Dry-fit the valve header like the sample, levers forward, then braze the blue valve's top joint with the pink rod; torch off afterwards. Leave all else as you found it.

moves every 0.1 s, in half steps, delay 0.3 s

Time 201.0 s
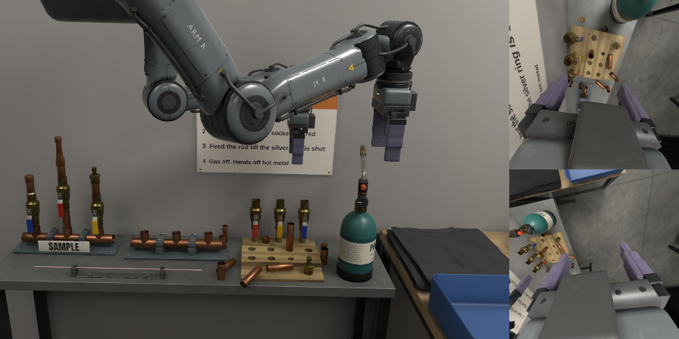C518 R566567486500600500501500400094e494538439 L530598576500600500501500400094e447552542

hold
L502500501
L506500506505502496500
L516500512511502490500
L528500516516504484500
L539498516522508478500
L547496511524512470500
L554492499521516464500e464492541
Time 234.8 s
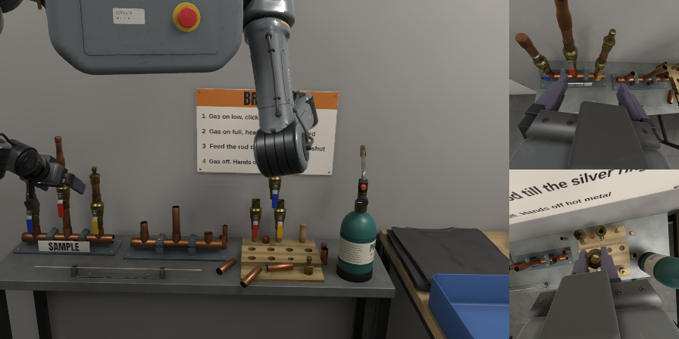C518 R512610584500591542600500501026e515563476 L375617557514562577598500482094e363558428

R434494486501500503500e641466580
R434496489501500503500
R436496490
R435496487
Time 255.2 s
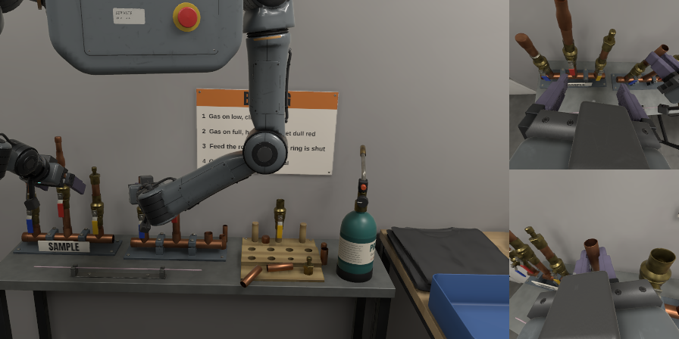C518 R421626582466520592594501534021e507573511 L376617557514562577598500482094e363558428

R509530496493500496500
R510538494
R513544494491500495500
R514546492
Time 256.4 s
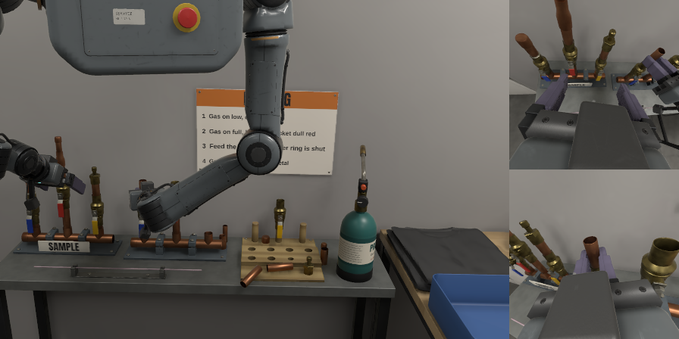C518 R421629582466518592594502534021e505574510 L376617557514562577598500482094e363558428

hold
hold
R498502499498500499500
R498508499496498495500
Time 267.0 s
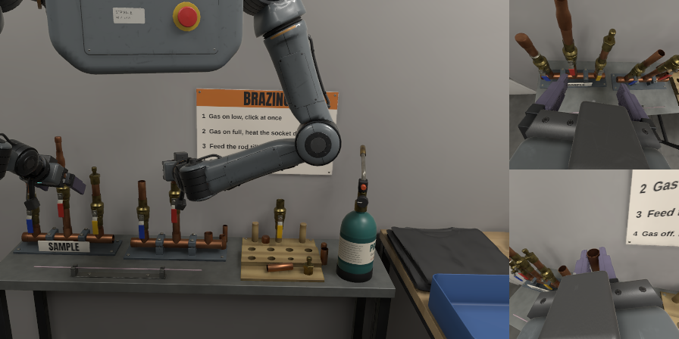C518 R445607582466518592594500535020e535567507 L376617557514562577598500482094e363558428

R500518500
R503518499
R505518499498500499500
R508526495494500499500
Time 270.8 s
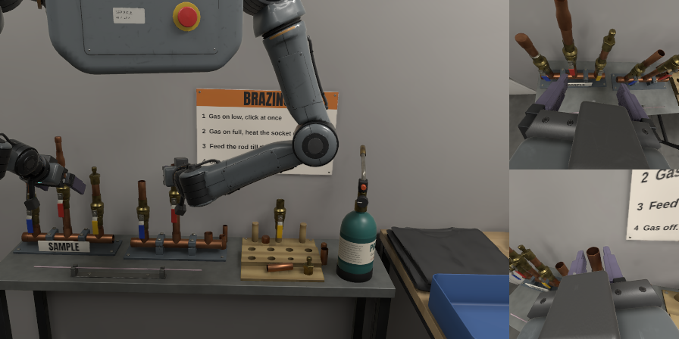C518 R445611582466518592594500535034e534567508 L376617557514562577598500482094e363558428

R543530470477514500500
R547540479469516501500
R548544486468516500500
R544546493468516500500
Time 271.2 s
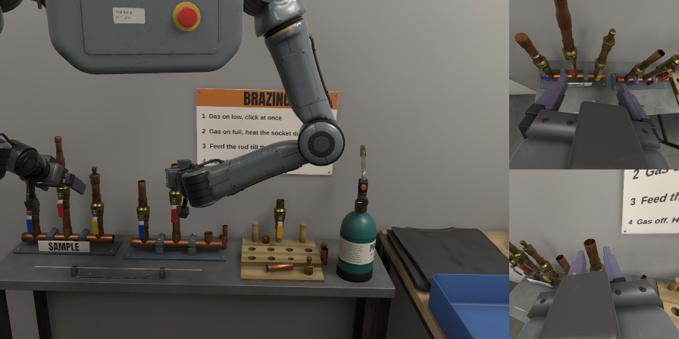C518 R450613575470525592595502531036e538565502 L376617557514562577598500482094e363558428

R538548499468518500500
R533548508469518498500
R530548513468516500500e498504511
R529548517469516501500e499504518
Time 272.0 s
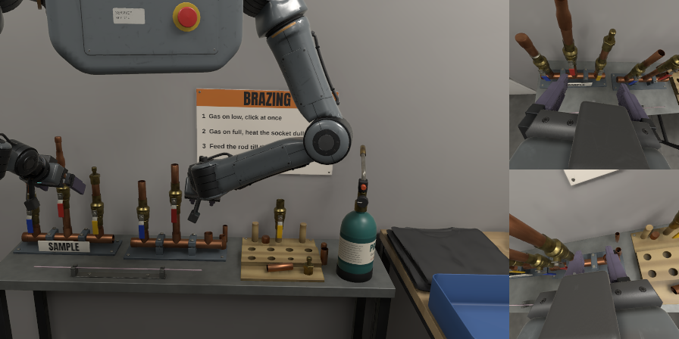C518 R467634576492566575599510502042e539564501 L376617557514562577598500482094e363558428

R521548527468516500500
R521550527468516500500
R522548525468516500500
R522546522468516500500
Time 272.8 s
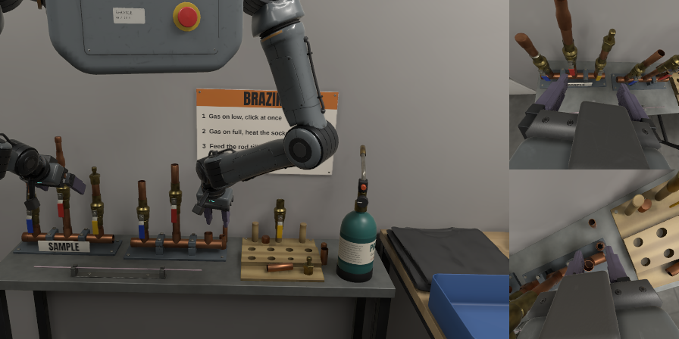C518 R477656587507593535596503472042e527570507 L376617557514562577598500482094e363558428

hold
hold
hold
R503514499
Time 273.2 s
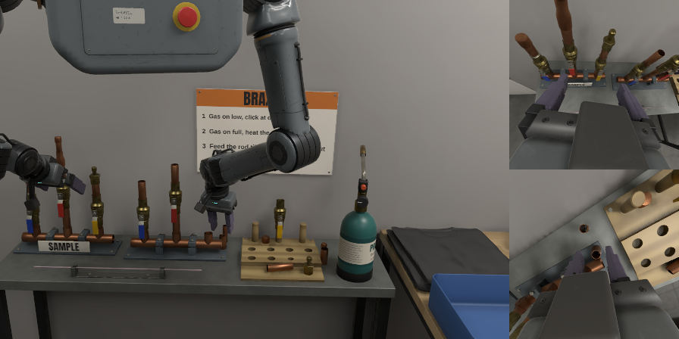C518 R479660589509597524594500466042e522571508 L376617557514562577598500482094e363558428

R503530499
R503540499
R500544500
R499540502
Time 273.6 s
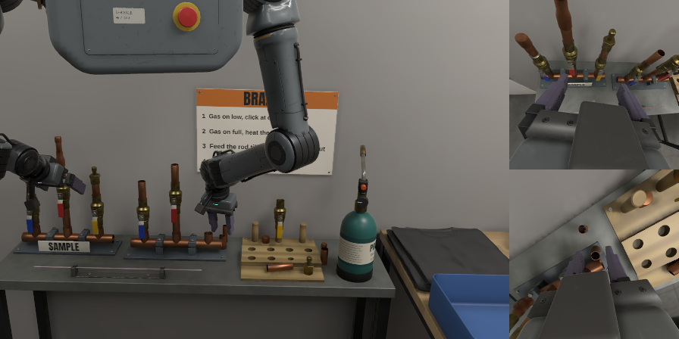C518 R480664589509597524594500467042e521571508 L376617557514562577598500482094e363558428

R500532500
R500518500
hold
hold
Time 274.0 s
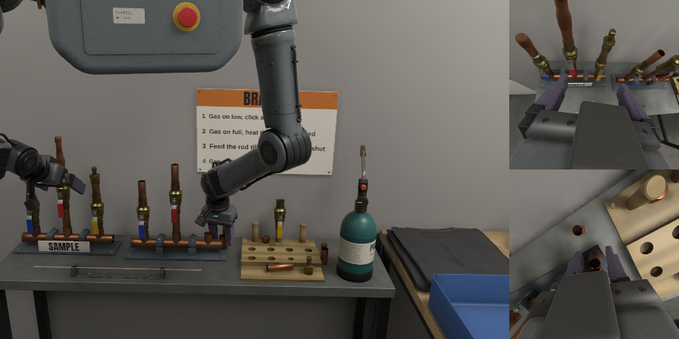C518 R480672589509597524594500466042e517572511 L376617557514562577598500482094e363558428

R500500500500500500460
R501500498500500500460
R500500500500500500460
R500500500
R500500500500500500470
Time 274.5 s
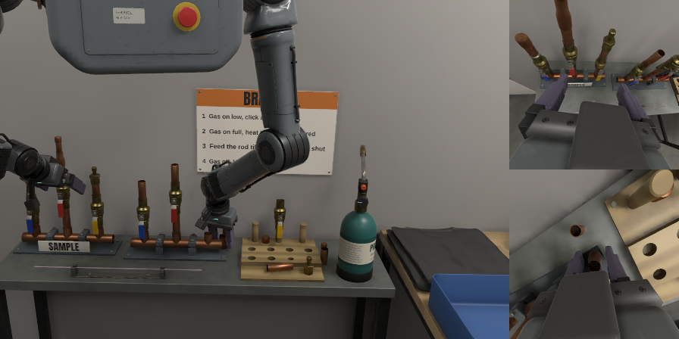C518 R480673589509597524594500466042e517572511 L376617557514562577598500482094e363558428

hold
hold
hold
hold
hold
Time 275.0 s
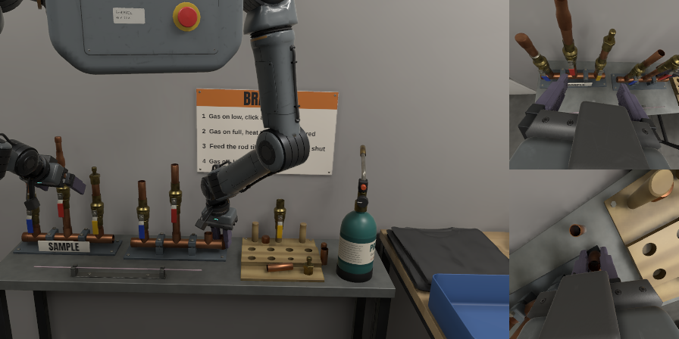C518 R480673589509597524594500466024e517572511 L376617557514562577598500482094e363558428

R503478506
R506454513
R508432514
R506412513500498500500
R503400511500494500500
R498398508500492500500
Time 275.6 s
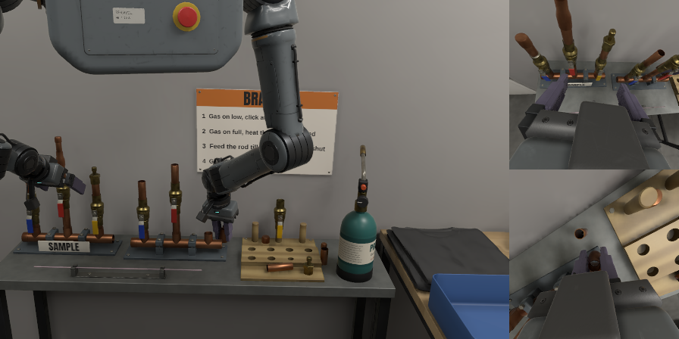C518 R481664591509597525594500467024e520572509 L376617557514562577598500482094e363558428

R491398507500490500500
R485398503498486499500
R478398498498482499500
R469400493500480500500
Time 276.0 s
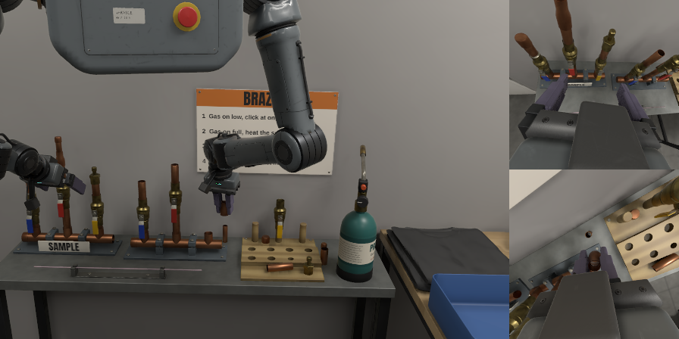C518 R480641592507596525596500472024e527570506 L376617557514562577598500482094e363558428

R457408486500476500500
R445414484500474500500
R433424479500474500500
R422434475500474500500e480508534
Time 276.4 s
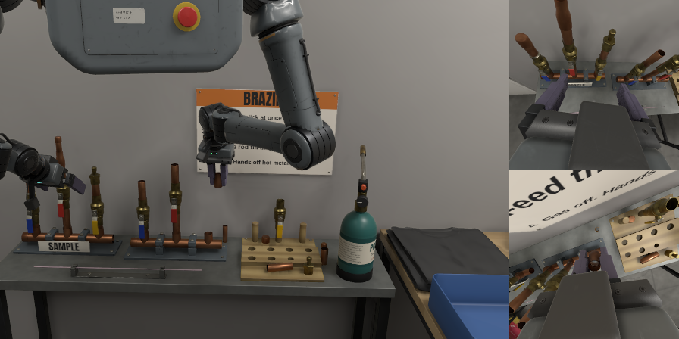C518 R473619591503597526599500488024e531569509 L376617557514562577598500482094e363558428

R416446474500474500500e469510537
R414456473499476502500
R430468477499482502500
R450480482500488500500
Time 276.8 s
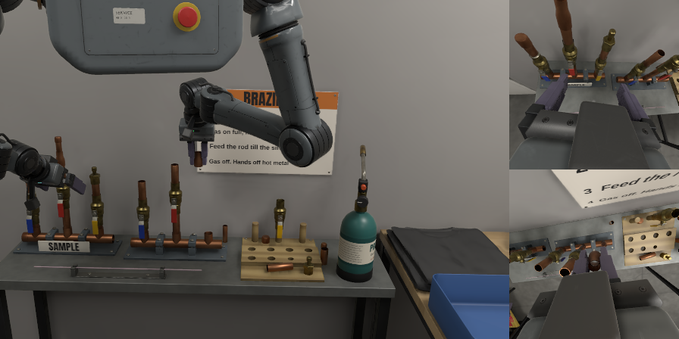C518 R457604586498596527600500508024e528570517 L376617557514562577598500482094e363558428

R475490492500492500500
R492498498
hold
hold
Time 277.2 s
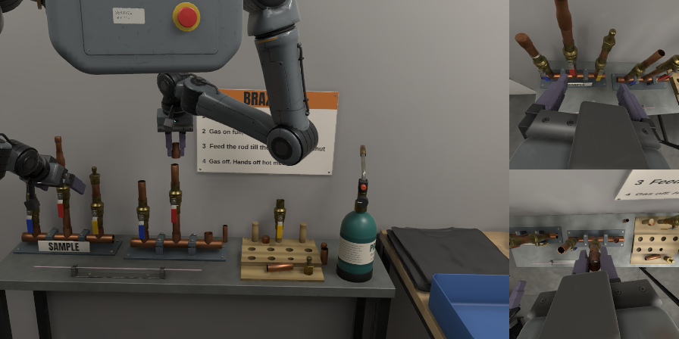C518 R445599582495596526598500518024e522571523 L376617557514562577598500482094e363558428

R500516500498502499500
R501530498
R501532498
R501526498
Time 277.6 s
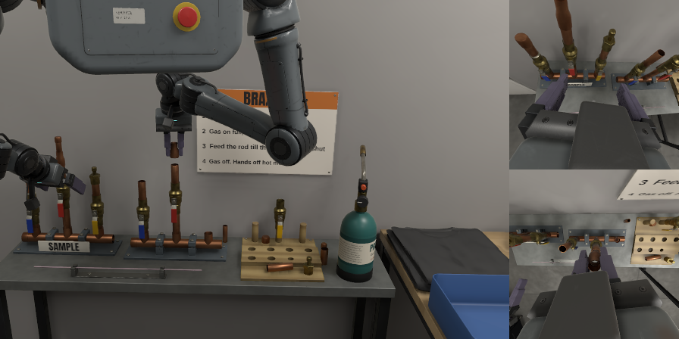C518 R445600582495597525598500518024e522571522 L376617557514562577598500482094e363558428

R500524500
R500524500
R504528498
R505528496
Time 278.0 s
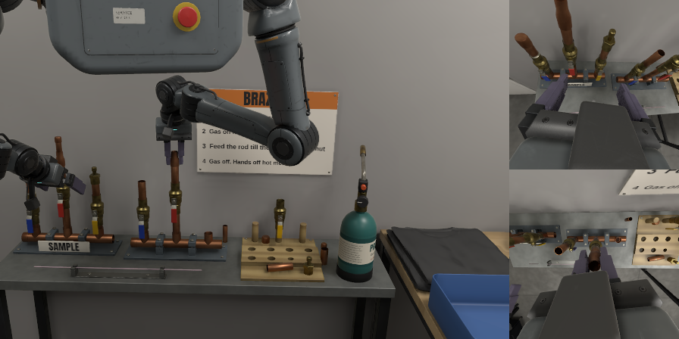C518 R445606582496597525598500518024e523571521 L376617557514562577598500482094e363558428

R505522496
R504514498
hold
hold
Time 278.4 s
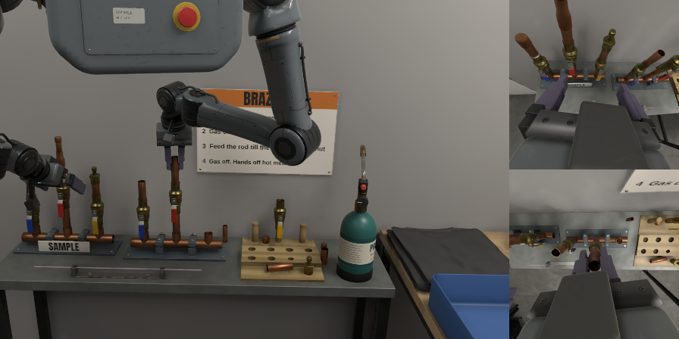C518 R445609582495597526598500518024e525571521 L376617557514562577598500482094e363558428

R501508498
R500504500498500499513
R500502500
hold
hold
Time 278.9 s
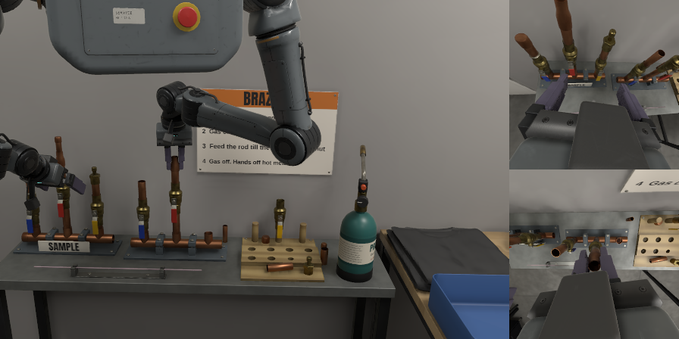C518 R445609582495597525598500518024e524571521 L376617557514562577598500482094e363558428

hold
hold
hold
hold
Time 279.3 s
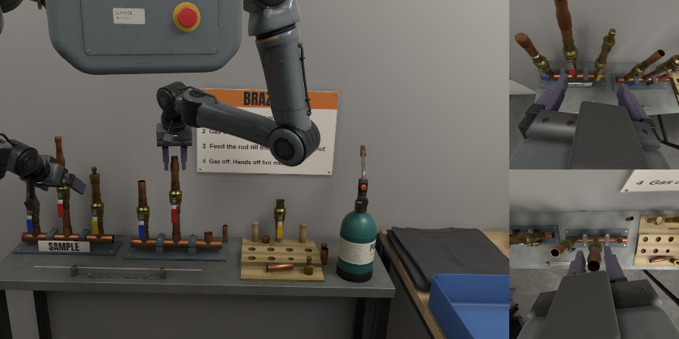C518 R445609582495597525598500518037e524571521 L376617557514562577598500482094e363558428

R500478496
R503456490500498500496
R515442495
R530444504503498499500
R551474523503496499500
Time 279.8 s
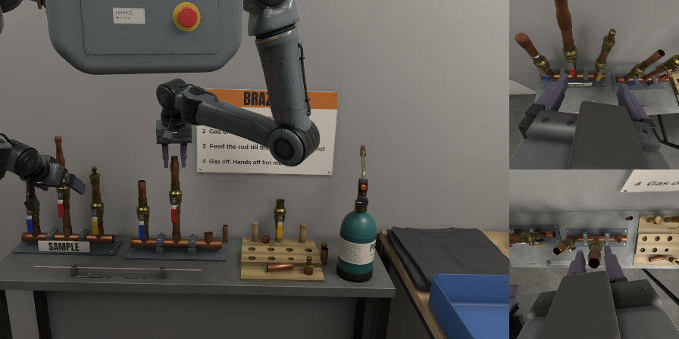C518 R446604581495597525598500518037e524571521 L376617557514562577598500482094e363558428

R568512538502492501500
R565552539503492502500
R555580532506494501500
R548594528506494501500
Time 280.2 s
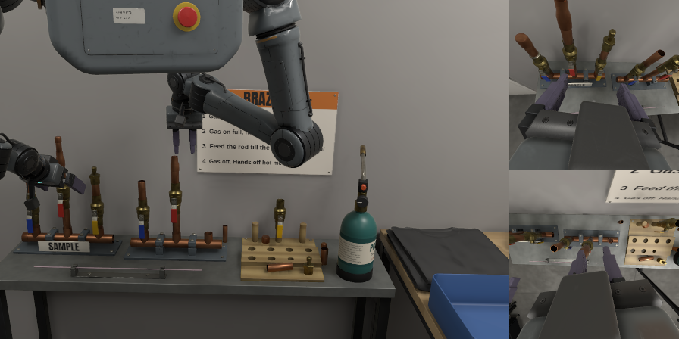C518 R456599585494596526598500522033e525571513 L376617557514562577598500482094e363558428

R543600525504492500500
R539600525504492500500
R540600526504494500500
R540600523504494500500
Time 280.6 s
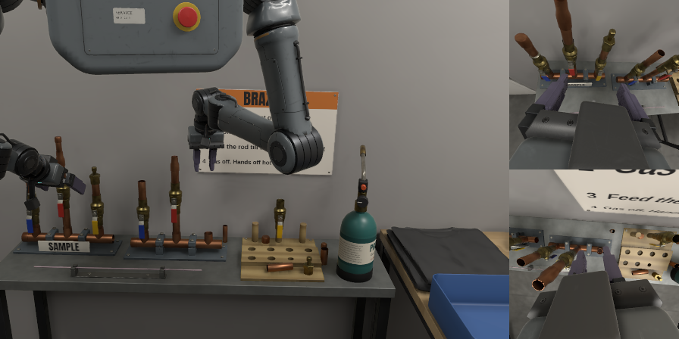C518 R467618591491595528596501527033e521570500 L376617557514562577598500482094e363558428

R537600524504494500500e494502510
R533600522503494502500e500504523
R530596520503494502500e502504529
R519578516
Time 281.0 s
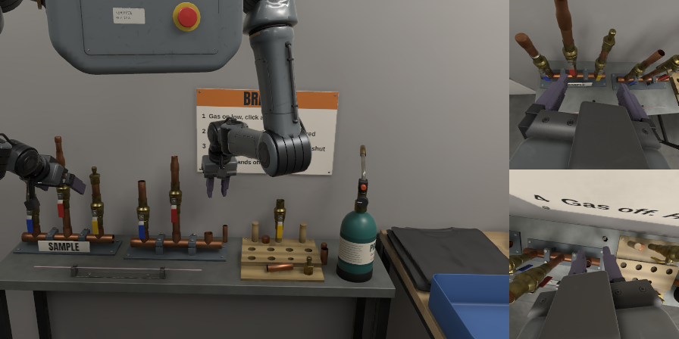C518 R476640597490595531595500532033e517571498 L376617557514562577598500482094e363558428

R510556511
R504528505
R502508501
hold
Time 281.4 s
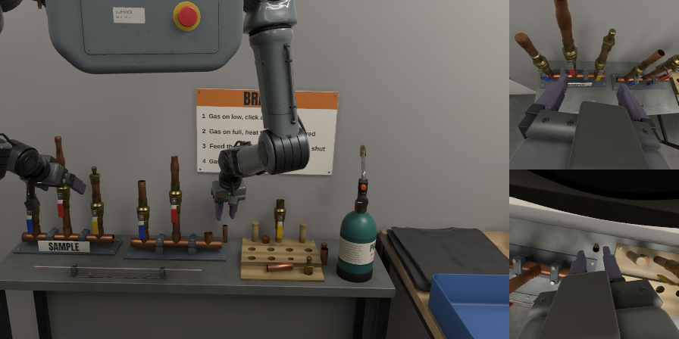C518 R480658600488594532594500535033e516572505 L376617557514562577598500482094e363558428

hold
R498518503
R497538505
R496544507
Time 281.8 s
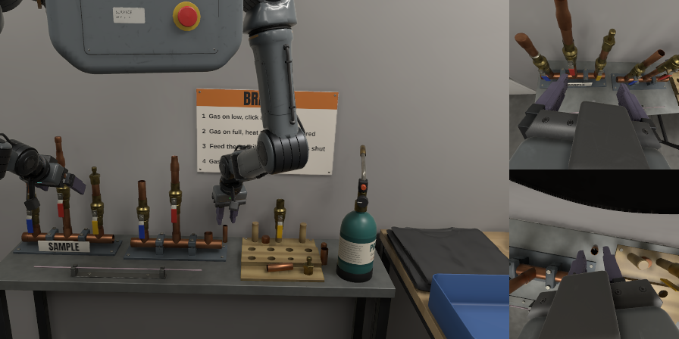C518 R481659601488594532594500535033e516572505 L376617557514562577598500482094e363558428

R497540505
R499524502
hold
hold
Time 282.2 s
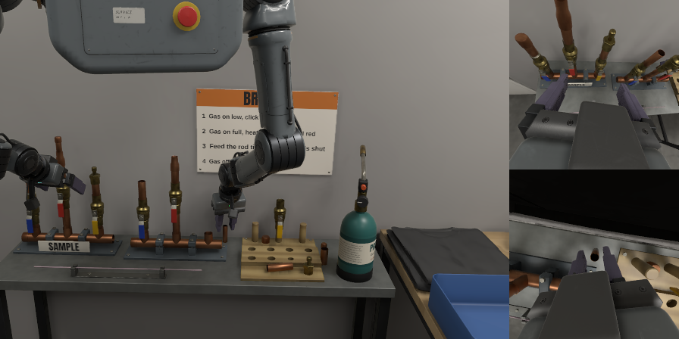C518 R480668602488594532594500535033e514572510 L376617557514562577598500482094e363558428

R500500500500500500467
hold
hold
hold
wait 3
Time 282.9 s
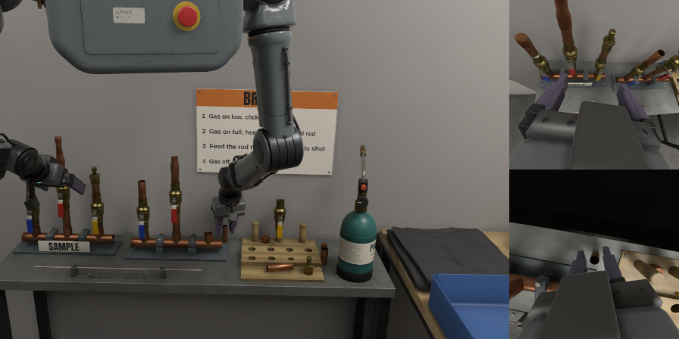C518 R480669602488594532594500535028e514572511 L376617557514562577598500482094e363558428

hold
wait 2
R498476499
R495448497
R484424491
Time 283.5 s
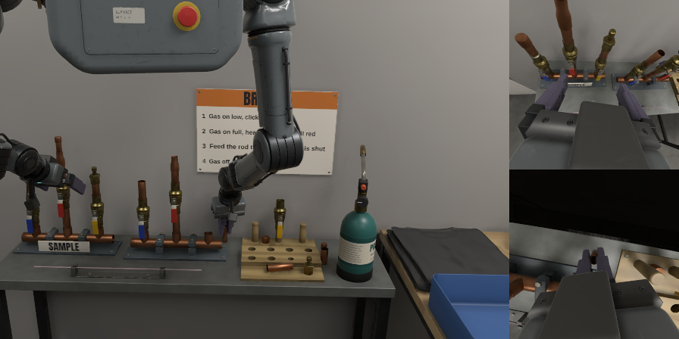C518 R480668602488594532594500535014e514572511 L376617557514562577598500482094e363558428

R474408485
R467400481
R468400479
R468400479
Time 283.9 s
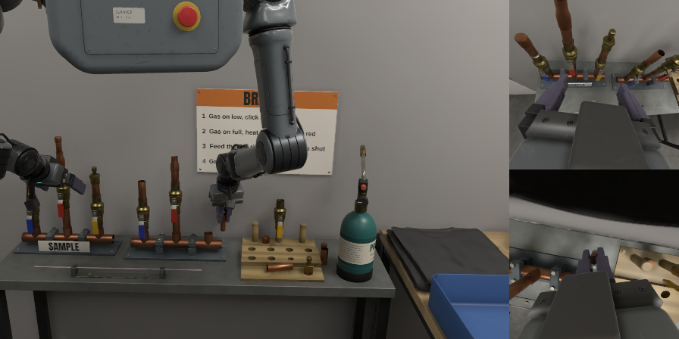C518 R477653600488594532594500535014e516572503 L376617557514562577598500482094e363558428

R467400481
R466400480
R466400480
R467400481
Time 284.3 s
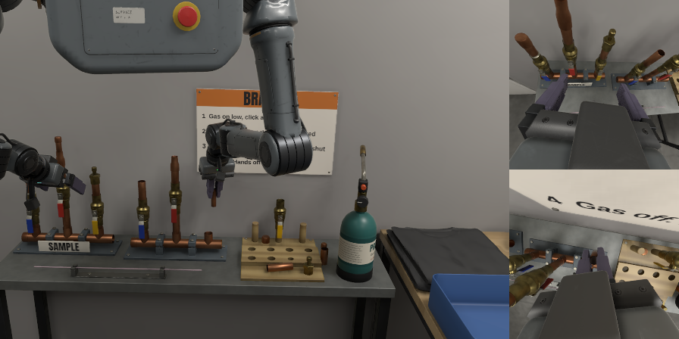C518 R470630595488594532594500535014e518570498 L376617557514562577598500482094e363558428

R467402481
R464402479
R459406476
R450414471
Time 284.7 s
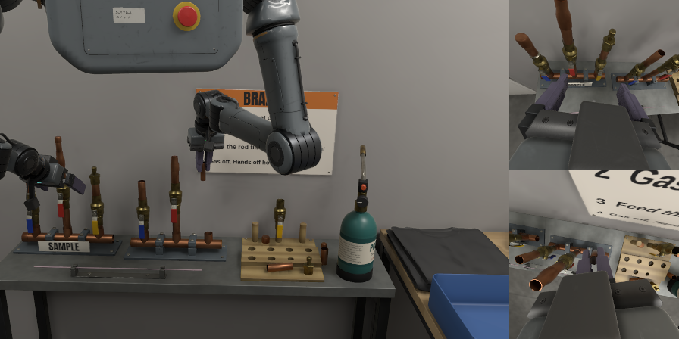C518 R462608591488594532594500535014e523570502 L376617557514562577598500482094e363558428

R443428467
R445456468
R455484474
R474498485
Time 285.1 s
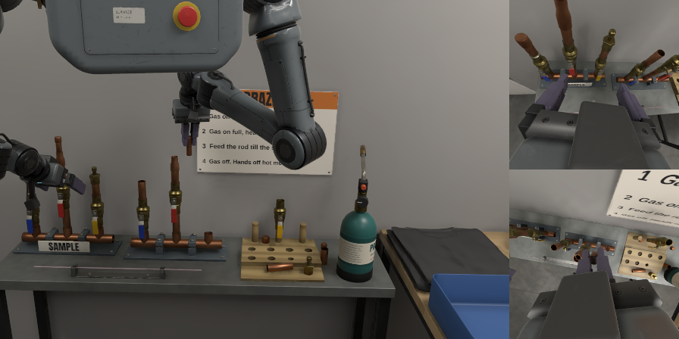C518 R452588584488594532594500535014e526570516 L376617557514562577598500482094e363558428

R491502495
hold
hold
R499514502
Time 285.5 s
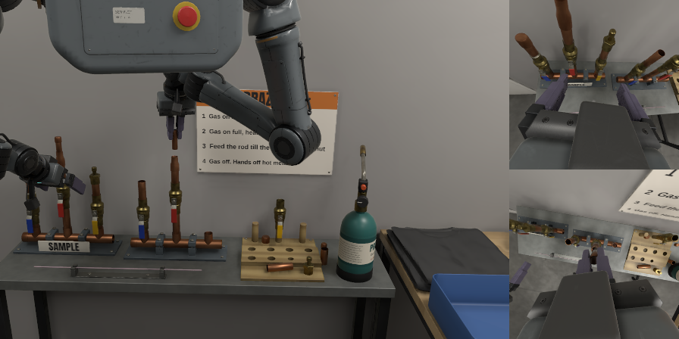C518 R446587580488594532594500535014e524570521 L376617557514562577598500482094e363558428

R498528503
R498530503
R499524502
R500522500
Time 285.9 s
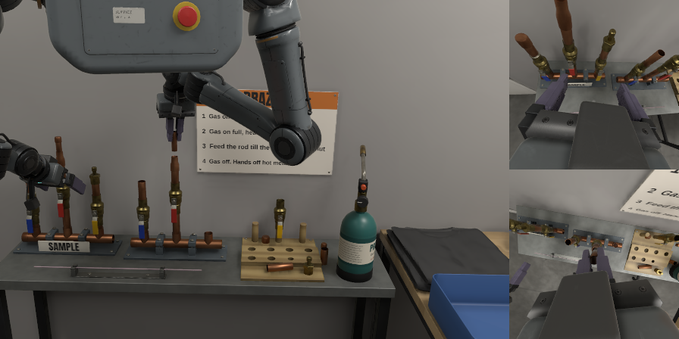C518 R445590581488594532594500535014e525570521 L376617557514562577598500482094e363558428

R501522498
R503522499498500499500
R504520498
R504514498
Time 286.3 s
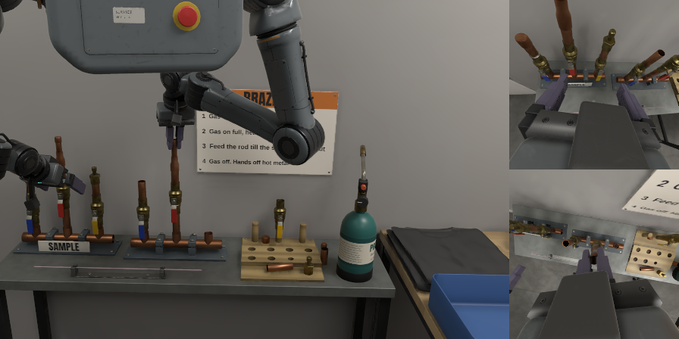C518 R445595581488594532594500535014e527570520 L376617557514562577598500482094e363558428

hold
hold
hold
hold
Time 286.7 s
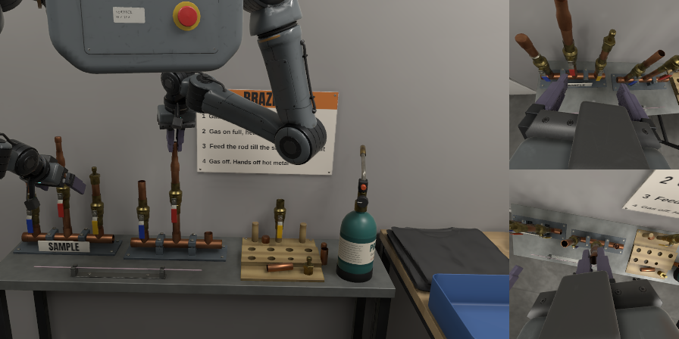C518 R445595581488594532594501535014e527570519 L376617557514562577598500482094e363558428

R501508498
R498504499499500497514
R497502501
hold
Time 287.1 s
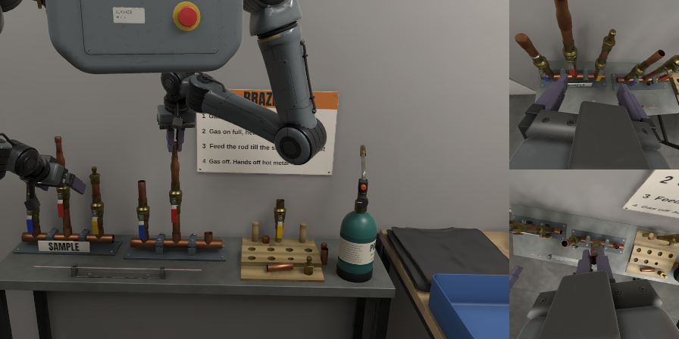C518 R445595581488594532594500535014e527570520 L376617557514562577598500482094e363558428

hold
hold
hold
hold
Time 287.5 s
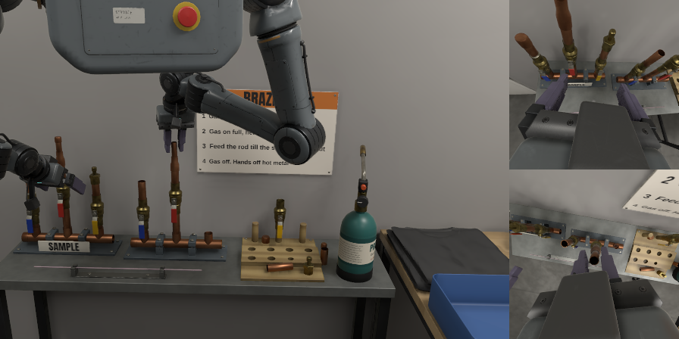C518 R445596581489594532594499535028e527570521 L376617557514562577598500482094e363558428

hold
R504480493
R511460486500502500511
R531460483502510501500
R554472483502520501500
R574502488501528498500
